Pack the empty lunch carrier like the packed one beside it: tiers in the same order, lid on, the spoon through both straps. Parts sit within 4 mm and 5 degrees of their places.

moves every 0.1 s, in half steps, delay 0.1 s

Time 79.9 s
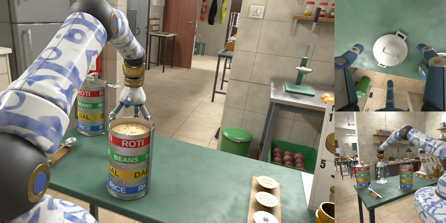C521 R477604468501600500419501559129t500427646i563536647m437536647e462512393

R499552499
R500536500501500501500
R501522501
R501512499
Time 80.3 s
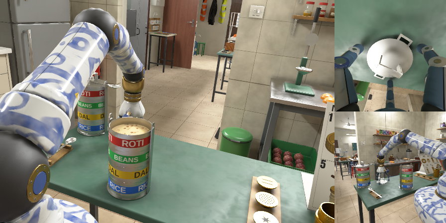C521 R477616468500600500419500559129t500427646i563536647m437536647e463518396

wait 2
Rm500501500
hold
Ri500500499
hold
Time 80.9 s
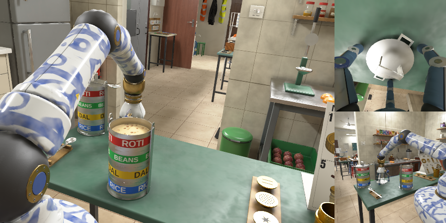C521 R477616468500600501419500559130t500427646i563536647m437536647e463518396

hold
Rt500506501i495497501m505498500
Rt500512501i490494501m509495500
Ri488493501m510494500
Rt500511500i488493501m511494500
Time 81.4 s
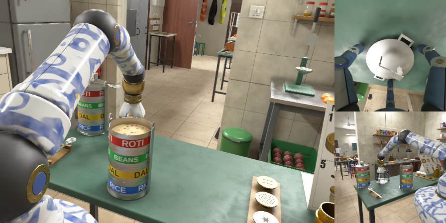C521 R477616468501600501419500559126t500429646i562536646m439535646e463518396

Rt500508500i494497501m505497500
Rt500507500i494497500m505497500
Rt500506500m504497500
Rt500501501i494497501
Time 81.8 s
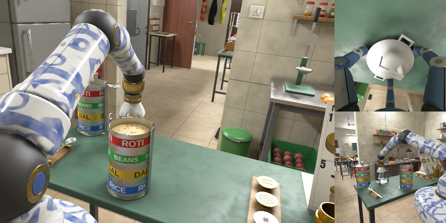C521 R477616468500600500419500559109t500438646i556532646m446531646e463518396

Rt500499501m504498501
Rt500505501i488493501m511494501
Rt500511500i481490500m518490500
Rt500514500i479489500m520489499
R501496496500502500500
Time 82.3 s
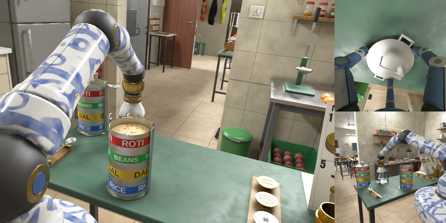C521 R477616468500600501419500559105t500439647i553530646m448529646e463518396

R503472492500506500500i480489500
R504440482500516500500i481489500
R507412467500526500500
R507404456500532500500
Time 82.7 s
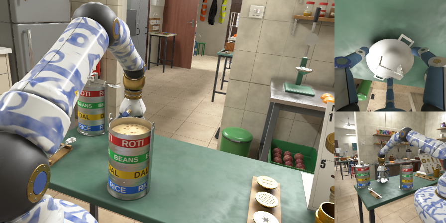C521 R477610466500600501423500564104t500439647i552530646m449528646e463512393

R507404451500536500500
R509410449497538500500
R509414446497538500500
R510418445499540501500
